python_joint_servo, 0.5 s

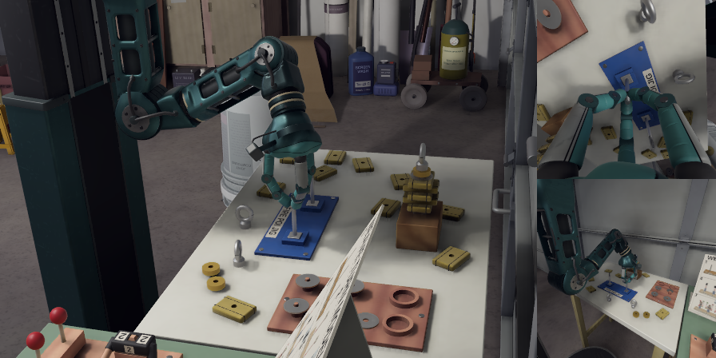R joints -17 -8 128 -33 -95 -132, 354 19 87, 0 0 -100, -74 67 0, 2, tips 0 -9 152, 10 6 152, -7 4 152. Torso joints 729. Base. Camera 904 -974 647, -47 78 -42, 87 50 -5
arm.servo_j([-0.289, -0.144, 2.226, -0.581, -1.653, -2.299])
arm.gripper.move(0.002)
arm.move_thumb(0.000, -0.009, 0.152)
arm.move_index(0.010, 0.006, 0.152)
arm.move_middle(-0.007, 0.004, 0.152)
torso.move(0.729)
base.move(0.000, 0.000, 0.000)

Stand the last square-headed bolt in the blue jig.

arm.servo_j([-0.289, -0.144, 2.227, -0.581, -1.654, -2.300])
arm.gripper.move(0.020)
arm.move_thumb(0.000, -0.018, 0.152)
arm.move_index(0.017, 0.010, 0.152)
arm.move_middle(-0.016, 0.009, 0.152)
